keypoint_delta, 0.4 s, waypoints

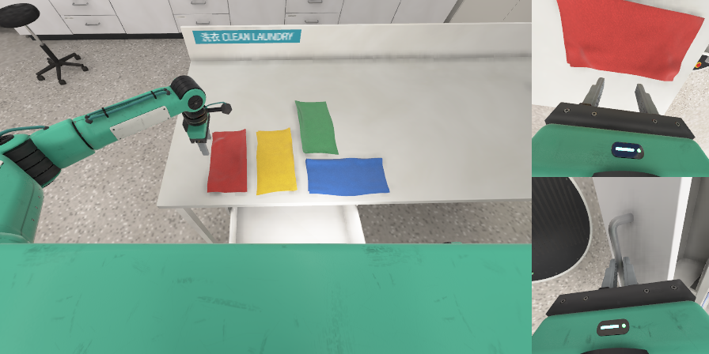R 106 787 36, 0 81 58, -2 -58 81, 12. L -203 603 474, 0 100 0, 3 0 -100, 58. Base. Head 0 60. Camera 1493, 0 87 50, 100 0 0

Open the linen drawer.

R501501489498493507498508488 L500500500 B500500500 E500499
